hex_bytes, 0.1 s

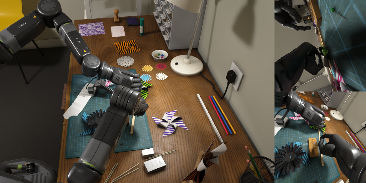R -39 659 590, -24 97 9, 52 5 86, 0, tips 33 78 94, 29 109 121, 5 40 64, -10 37 59, -22 38 55. L 11 670 775, 73 47 50, -57 3 82, 0, tips 17 -39 106, 19 -52 108, 7 -45 65, -10 -42 57, -22 -42 52. Camera 1454, 0 68 74, 100 0 0

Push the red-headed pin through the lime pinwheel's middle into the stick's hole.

7EF81983D800800800FFF800800800800800800800800800800800800800800800800800800800800800FE7800800800800800800800800800800800800800800800
